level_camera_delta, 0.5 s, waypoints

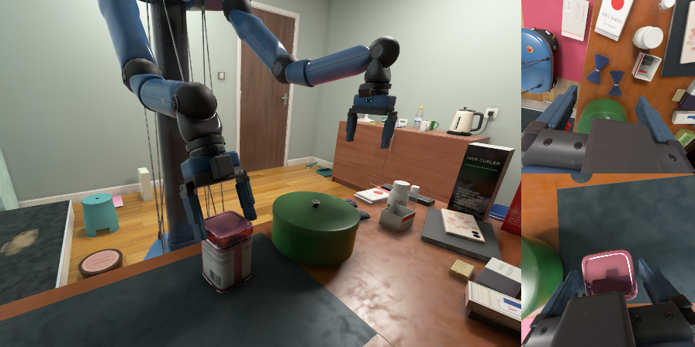R -51 226 375, 30 89 -34, -75 0 -66, 94. L 306 120 671, 0 100 -1, 62 -1 -78, 94. Camera 342, 1 33 94, 100 -4 0

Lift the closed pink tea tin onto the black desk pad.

R491473511500500500501 L500500500
